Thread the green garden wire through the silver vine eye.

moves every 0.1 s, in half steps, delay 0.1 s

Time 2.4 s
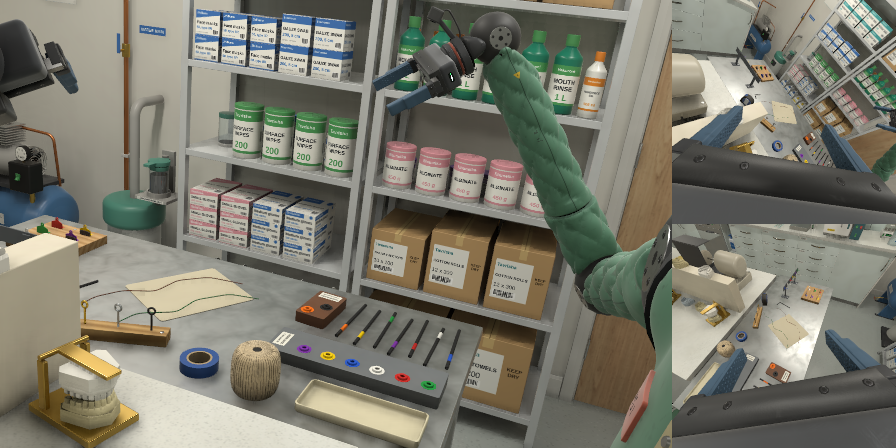C519 R523537537417555496481479596110e640608523 L421531411483539590587462533110e437568250

R490504498500498500500
R482508498498496500500e489502502
R472514497496496499500e479500504
R464516497496496499500e475500505
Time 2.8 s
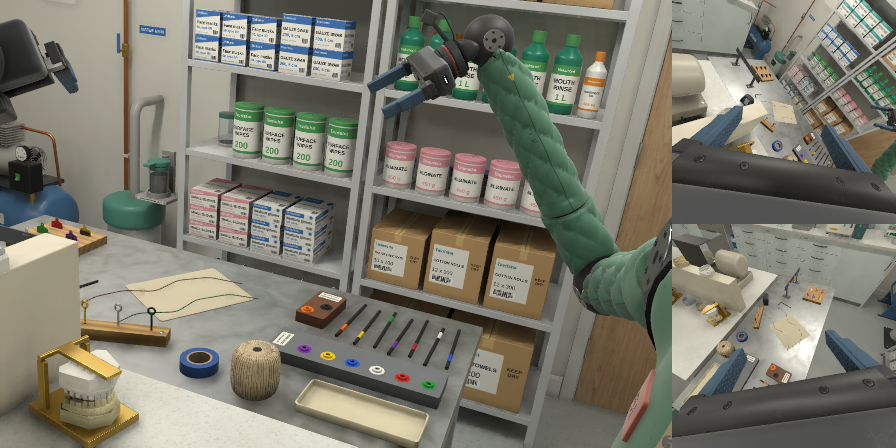C519 R519539537417555494480480596110e639609523 L421531411483539590587462533110e437568250

R456524495494494499500e476502506
R448526494494492499500e472500507
R440532492494492499500e468502506
R434536491494492499500e460500506
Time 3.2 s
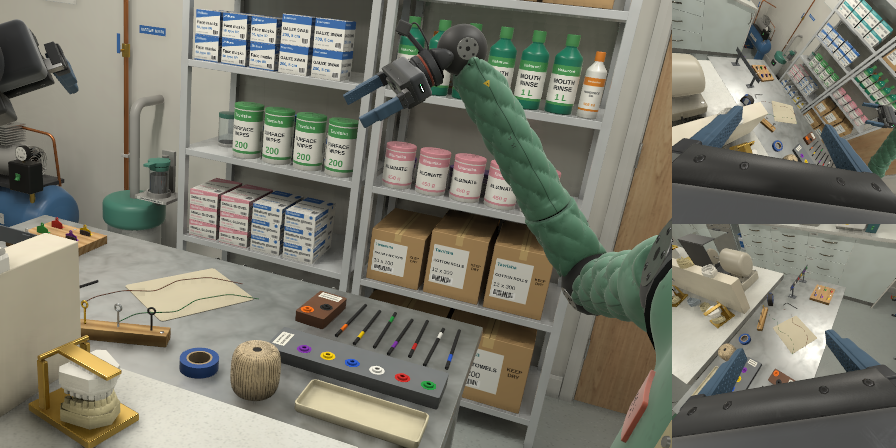C519 R509545536418556488475484596110e634610524 L421531411483540590587462533110e437568250

R429542488493490496500e458502506
R423546485493490496500e456500508
R418548482494490497500e454500507
R415552477494488497500
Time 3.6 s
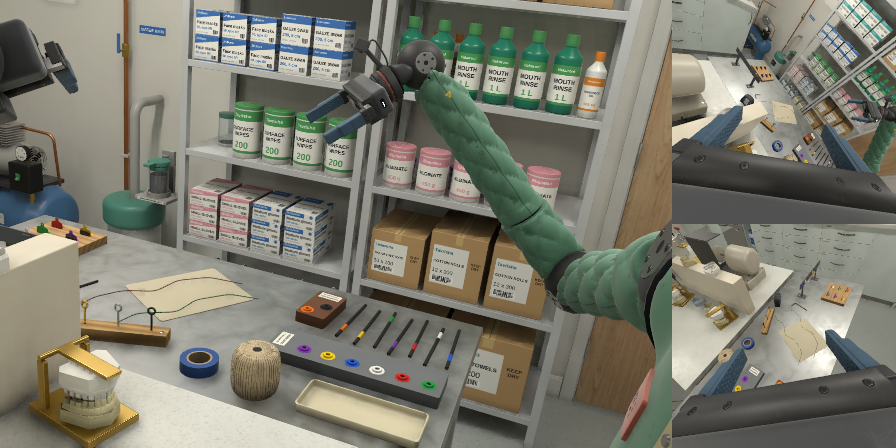C519 R493555534421558479468490594110e626610525 L421531411483540590587462533110e437568250

R413554475494488497500
R412558470495490495500e444496507 L503496496
R408562468495490493500e442494507
R411562464495490493500e440492506
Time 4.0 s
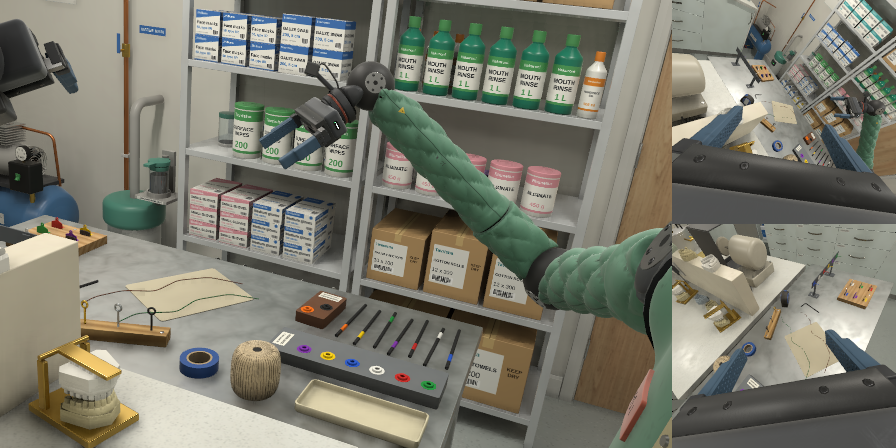C519 R474568529426560470460495591110e616610526 L421531411483540590587462533110e437568250

R414564463497490493500e438494504
R416564461499490494500e438492504
R420564462499492494500e438490502
R424566461499492494500e438488502
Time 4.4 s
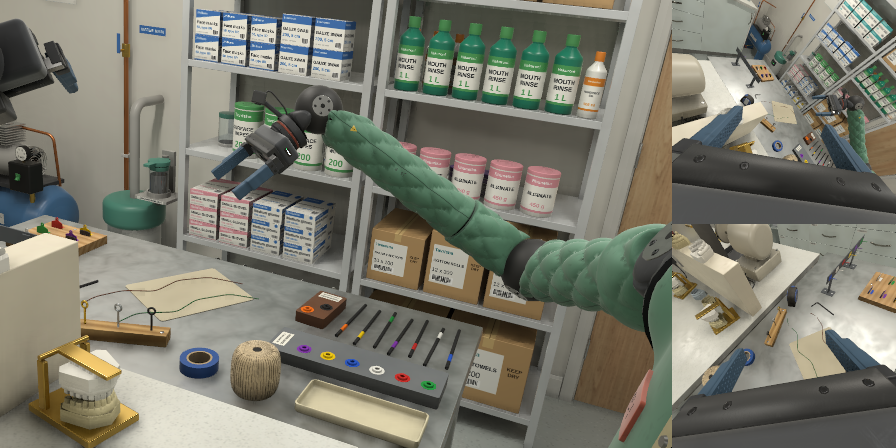C519 R455582521432563463453500588110e605607528 L421531411483539590587462533110e437568250

R432564464502492492500e438484502
R438564465504492493500e439486500
R441560468504494493500e443486499
R447560469505494493500e445486499
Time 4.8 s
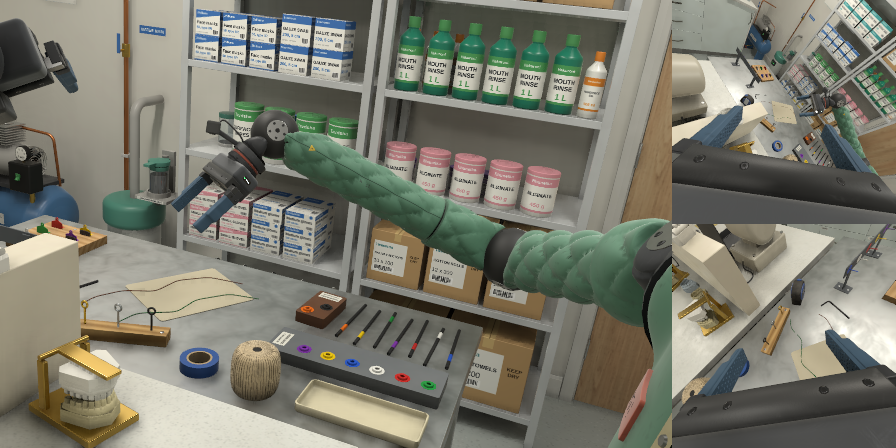C519 R440597514438567460448502585110e595603529 L421531411483539590587462533110e437568250

R456554475505496493500e449486498
R461552478505496495500e454488497
R468544486505496495500e456486497
R472540486505496495500e458486498
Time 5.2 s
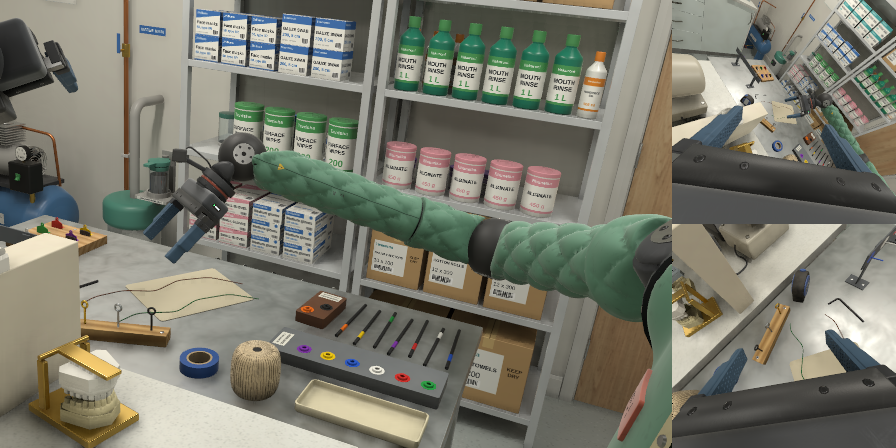C519 R431610509443572460445502583110e587599529 L421531411483539590587462533110e437568250

R476534489505498495500e460488496
R482532490505498495500e464490495
R485526493505500497500e468492496
R489518494505500497500e473498495
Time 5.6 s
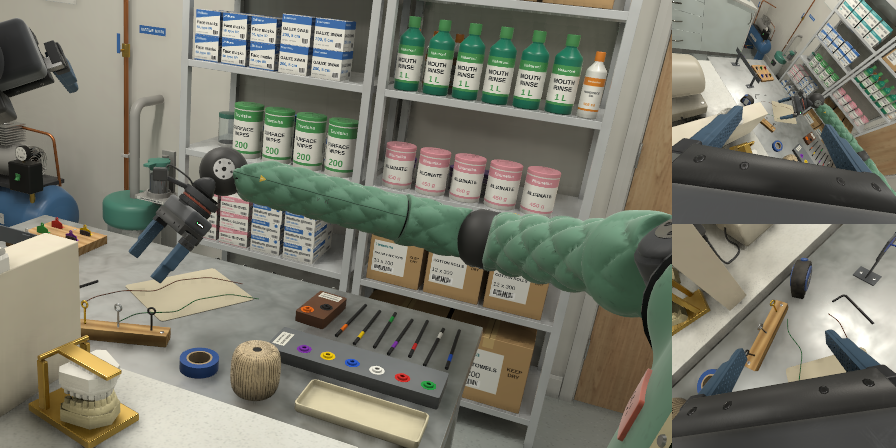C519 R426618508446575462443501582110e582595529 L421531411483539590587462533110e437568250

R495512495e474500495
R496506497e478500496
R500502500502500500500
R500498498
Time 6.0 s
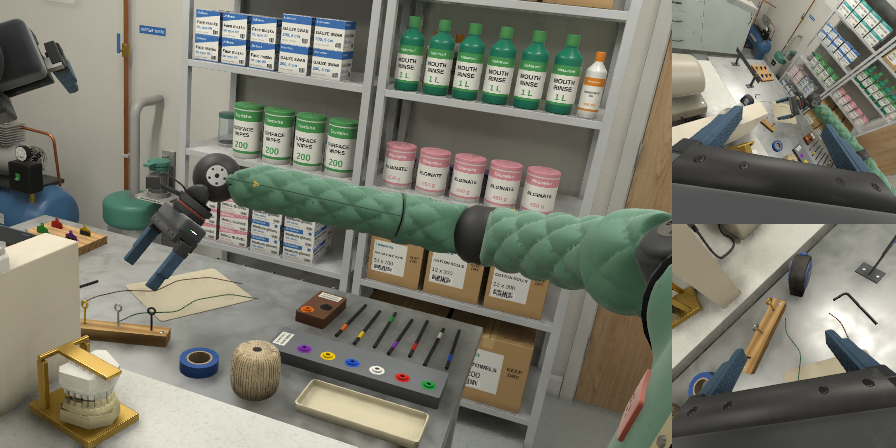C519 R424621507447576463443500582110e580593530 L421531411483539590587462533110e437568250

hold
hold
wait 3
R503494496
R503492494
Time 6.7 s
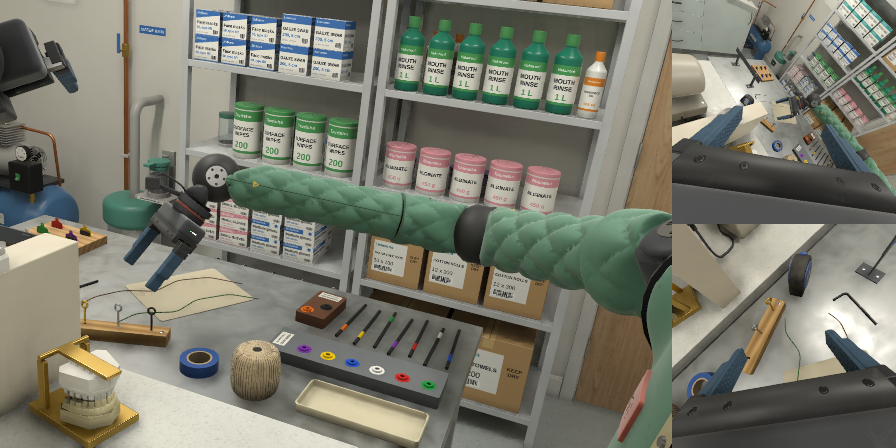C519 R424621507447577463443500582110e580593530 L421531411483539590587462533110e437568250

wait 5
R502496498
hold
hold
R498502498505494493491
R496510497513490488475
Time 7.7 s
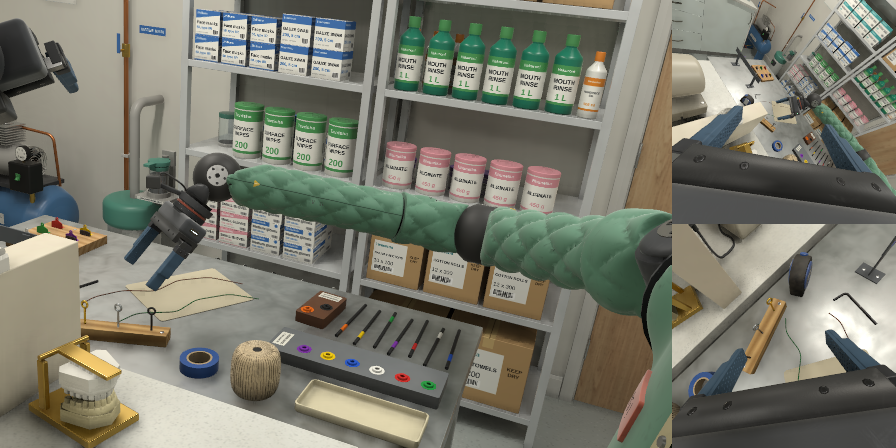C519 R424620507447577463443500582110e580593530 L421531411483539590587462533110e437568250

R494518497520486483500
R494524497523482478460
R493522496525480476500
R494522499525482476460
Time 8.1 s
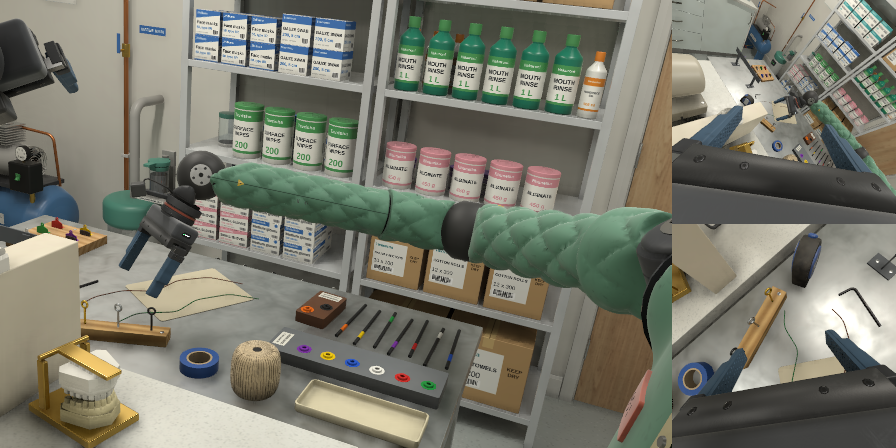C519 R423625507460586468435497576110e571591528 L421531411483539590587462533110e437568250

R496522501525482476460 L503496496
R496520501525482478460
R494520501525482476468
R494520499525482476460
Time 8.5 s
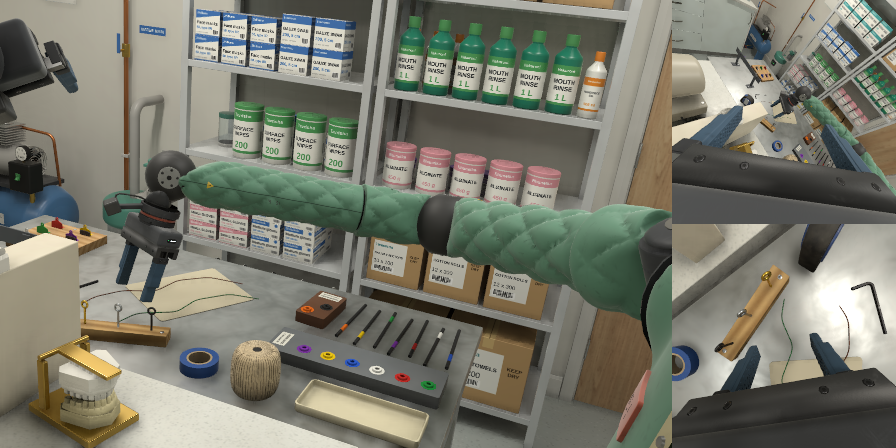C519 R422630508478596481424496565065e560588525 L421531411483539590587462533110e437568250

R494520499525482476481
R494524501522482480496
R496526499515488485500
R500528500510494492500
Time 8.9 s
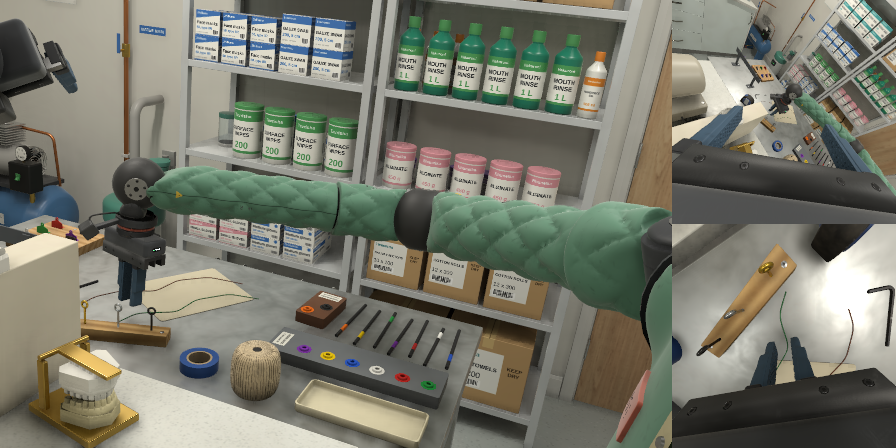C519 R420636508496600496416499554021e549585521 L421531411483539590587462533110e437568250

R500516498505498497500
hold
hold
R502496498
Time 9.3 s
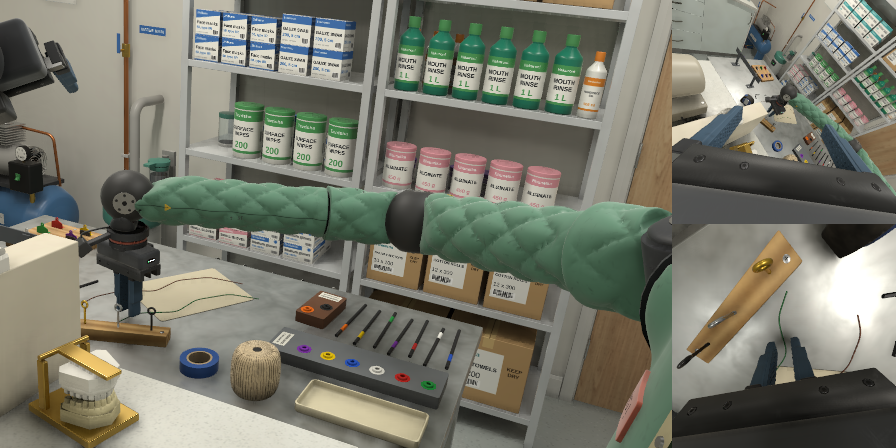C519 R419640508500600500415500552021e547586519 L421531411483539590587462533110e437568250

hold
hold
R500496498
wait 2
R501508496
R501520496500498500480
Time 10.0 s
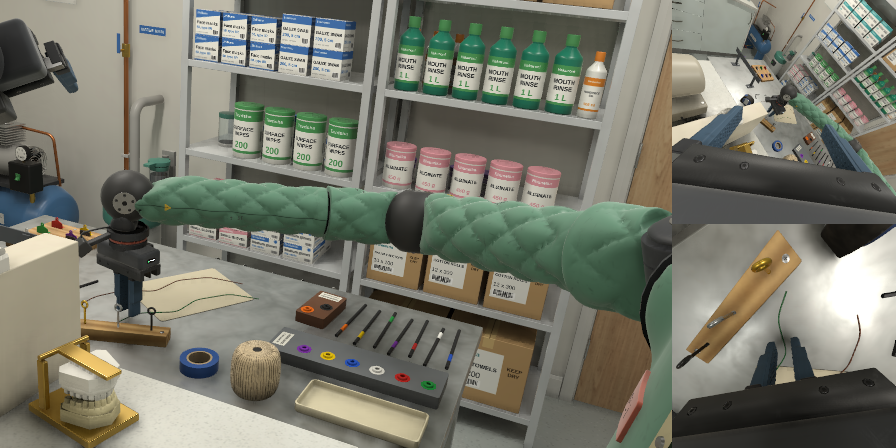C519 R419640508500600500415500552021e547586519 L421531411483539590587462533110e437568250

R501516496
hold
hold
hold
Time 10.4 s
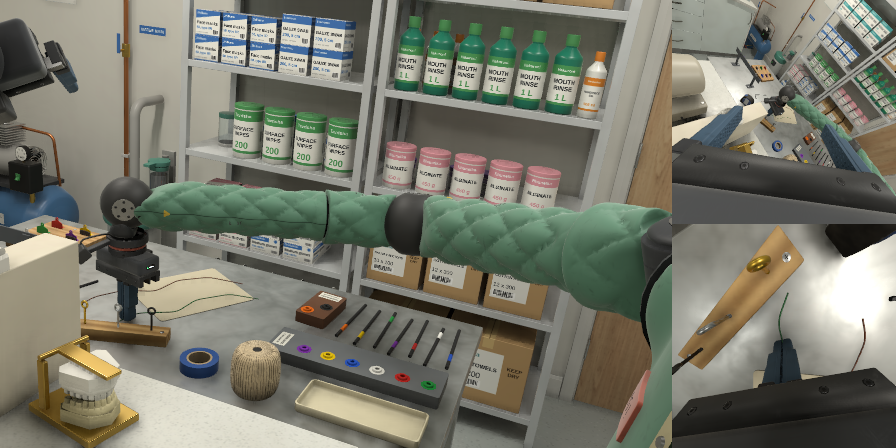C519 R419643508500600500414500551001e546587519 L421531411483539590587462533110e437568250

hold
R502482500496498507500
R501464504491494513500
R511456506491484515500
R524460503491474513500
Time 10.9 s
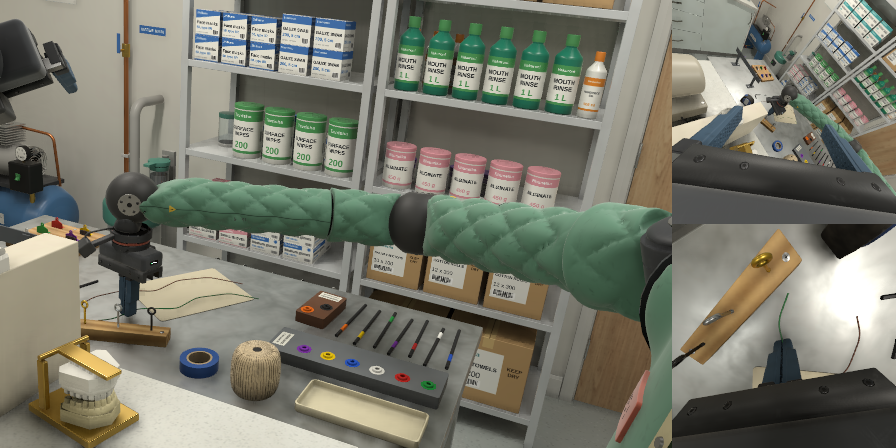C519 R419640509496600497413498550000e549586520 L421531411483539590587462533110e437568250

R534470503492468511500
R535478501495466507500
R535482499495466505500
R530484492495470503500
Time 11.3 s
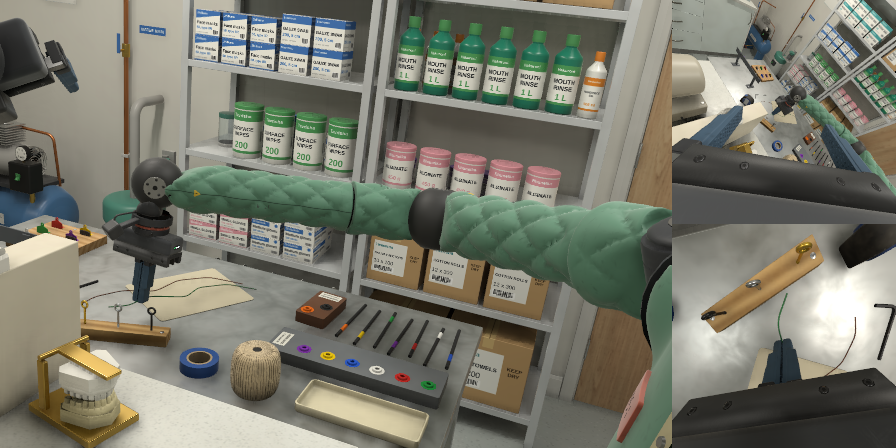C519 R425634510489599490405493530000e558585525 L421531411483539590587462533110e437568250

R520488483498480502500
R507492477500490502500
R502494482500496500500
hold
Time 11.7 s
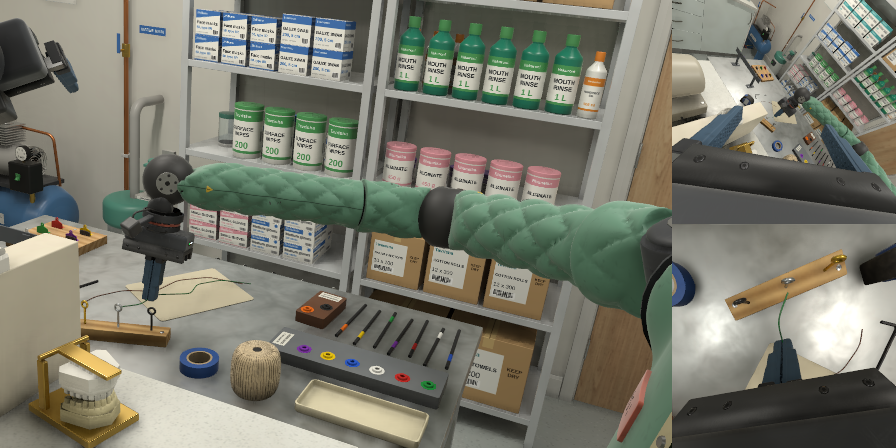C519 R429632507489598486402491515000e562585526 L421531411483539590587462533110e437568250

hold
hold
R502496498
hold
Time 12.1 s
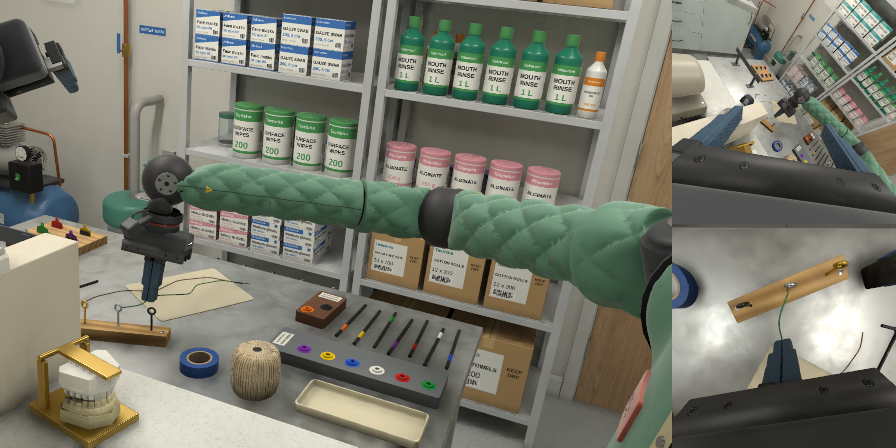C519 R429632507490599486401492515000e561585526 L421531411483539590587462533110e437568250

hold
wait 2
R499496494
R496496491500500502500
R494494489
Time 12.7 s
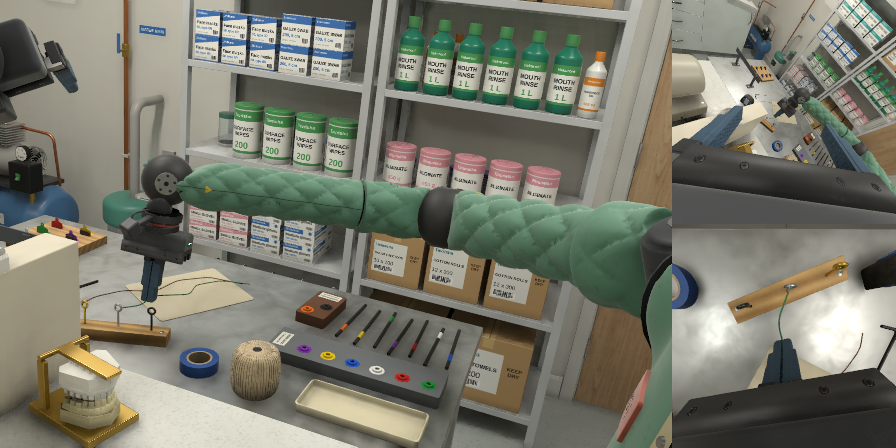C519 R429632506490598486401492514000e561585526 L421531411483539590587462533110e437568250

R492494488
R492494488
R491494486498500502500
R489492482498506502500
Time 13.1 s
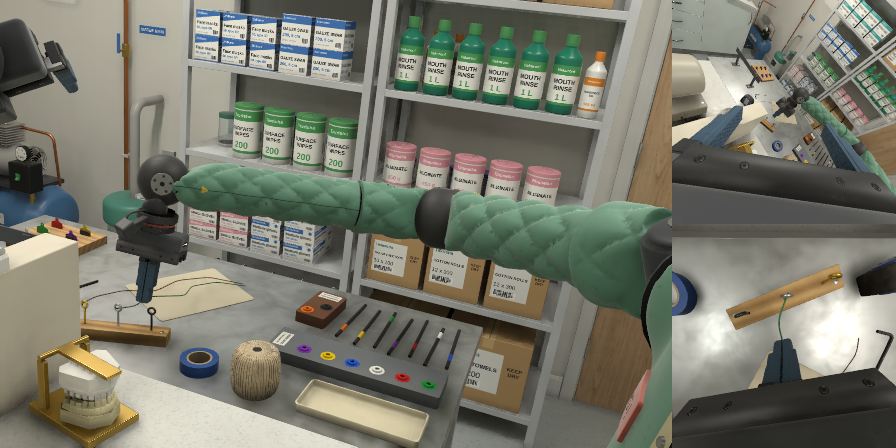C519 R427632504489598486401491515000e560585525 L421531411483539590587462533110e437568250

R488492477498510502500
R489492475500512502500
R489492473500514502500
R489492473500514502500
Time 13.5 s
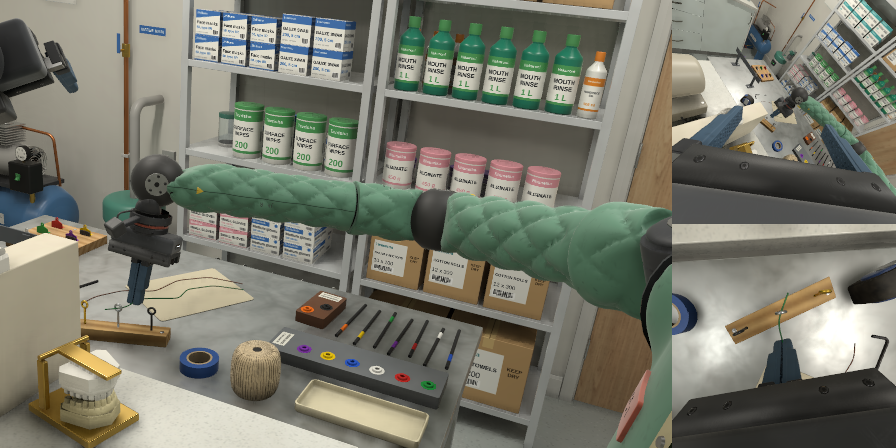C519 R424631500487598485403490522000e558586525 L421531411483539590587462533110e437568250

R491492474500514502500
R493492472498514502500
R495492473498512502500
R498494481
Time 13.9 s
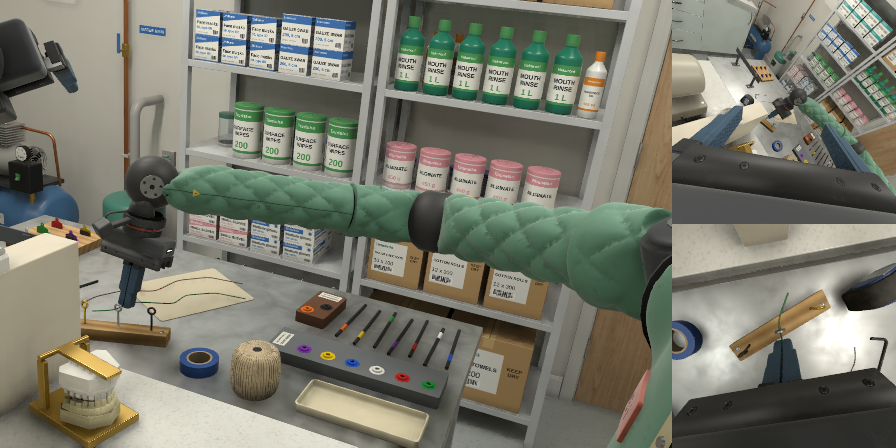C519 R422630495484598485406490532000e556586524 L421531411483539590587462533110e437568250

R500496492500502500500
hold
hold
R500496498500500500521
hold
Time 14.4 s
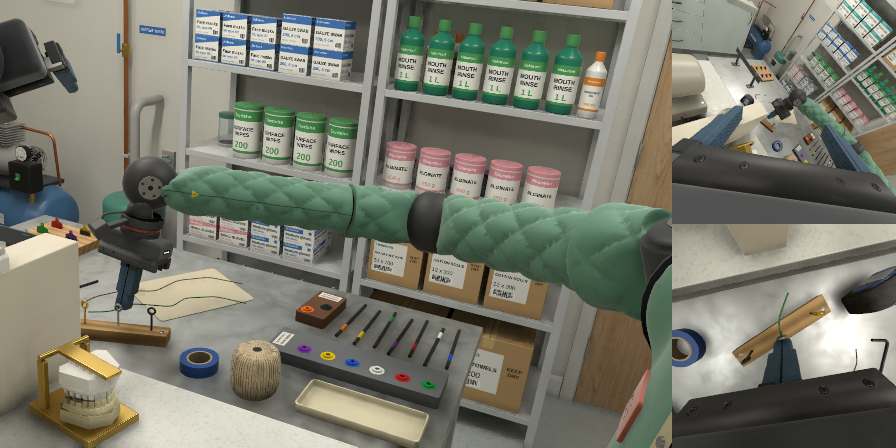C519 R422630493484598486406490534001e556587523 L421531411483539590587462533110e437568250

hold
hold
hold
hold
R507470505498502502507
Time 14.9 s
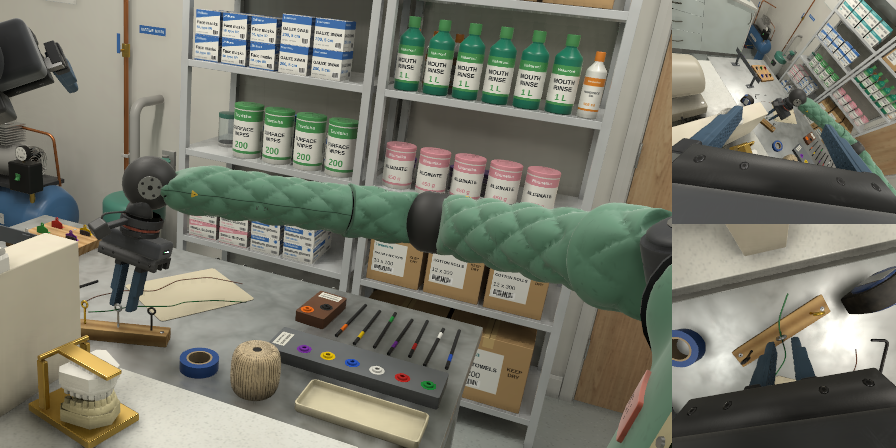C519 R422630494484598485406490534022e556587523 L421531411483539590587462533110e437568250

R511446514493506503516
R515440517483514505500
R520450514474520507524
R519452516472524509500
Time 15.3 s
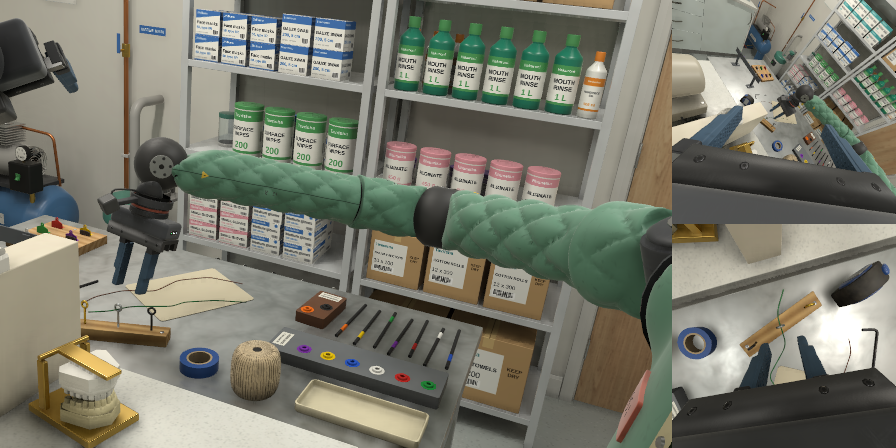C519 R424621497480596478409491541047e559585525 L421531411483539590587462533110e437568250

R518454514469526510509
R518456512469524510500
R518456512470522508504
R514460511476520508500
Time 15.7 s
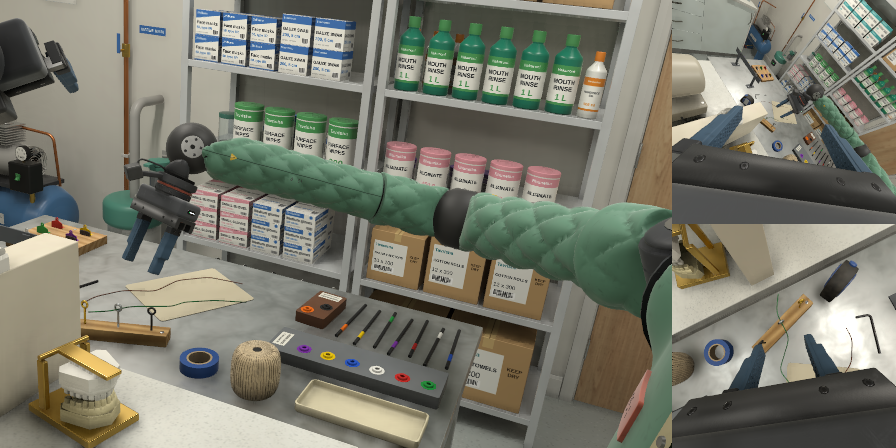C519 R428612500469587463419496558060e569586528 L421531411483539590587462533110e437568250

R509470506483514505500
R506484501489508504500
hold
R502496498500500500500
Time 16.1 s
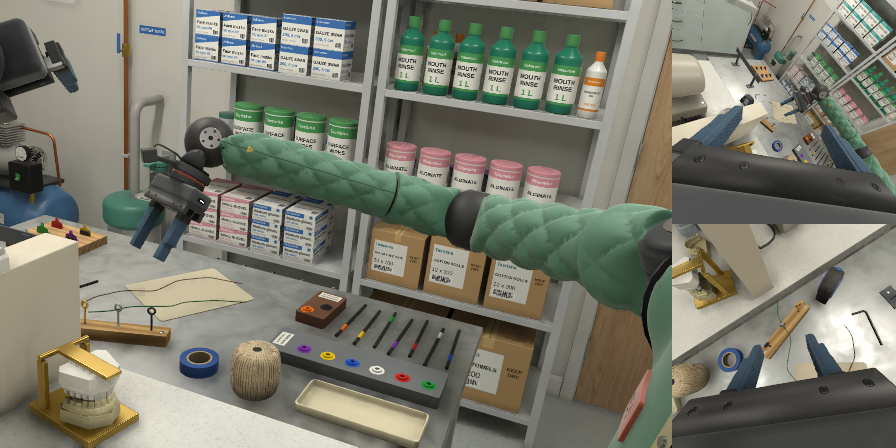C519 R429608502462582456424500565060e574586530 L421531411483539590587462533110e437568250

hold
hold
hold
hold
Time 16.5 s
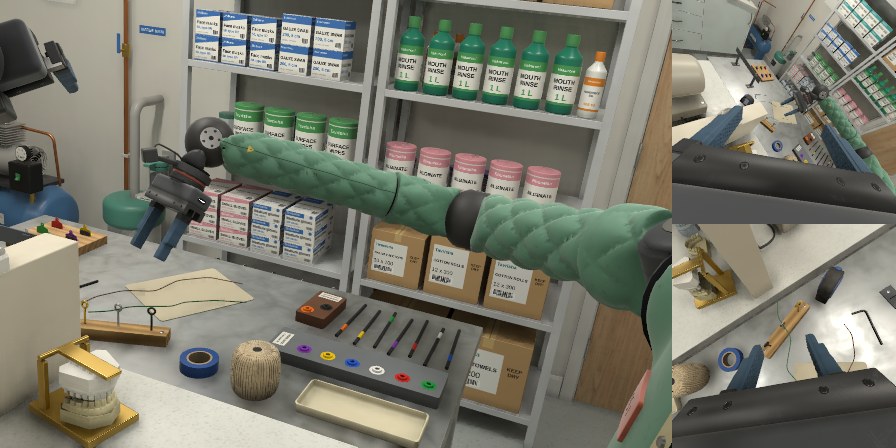C519 R429607502463582456424500565060e575586530 L421531411483539590587462533110e437568250

hold
hold
hold
hold
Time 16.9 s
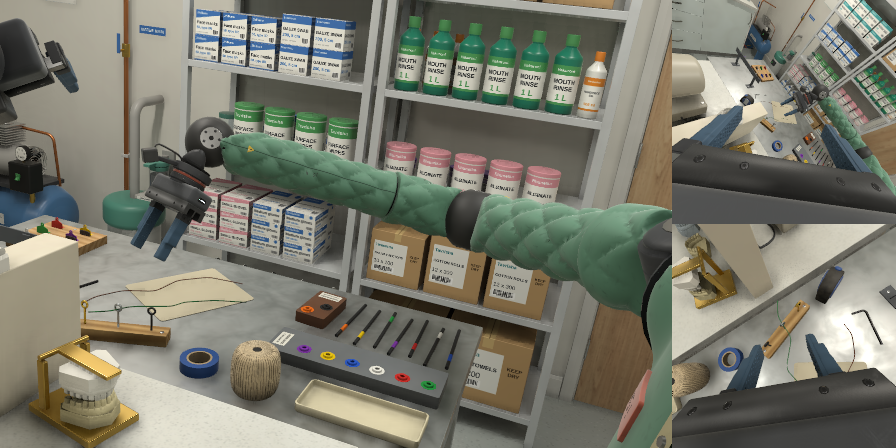C519 R429607502463582456424500565060e575586530 L421531411483539590587462533110e437568250

hold
hold
hold
hold
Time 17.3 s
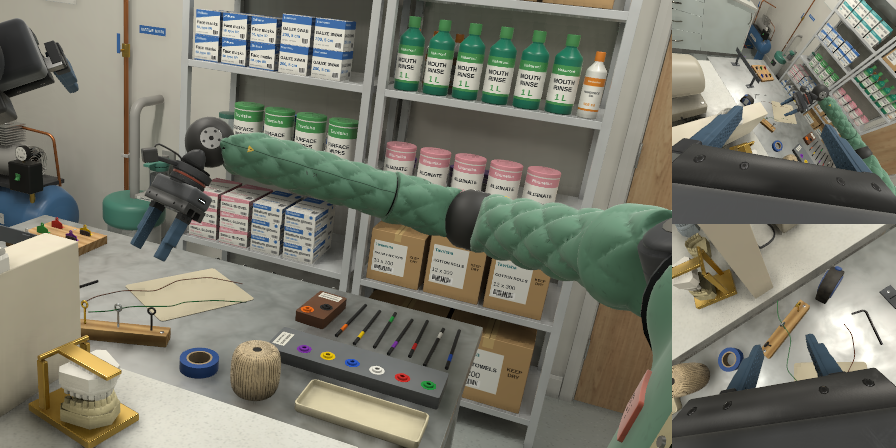C519 R429607502463582456424500565060e575586530 L421531411483539590587462533110e437568250

done
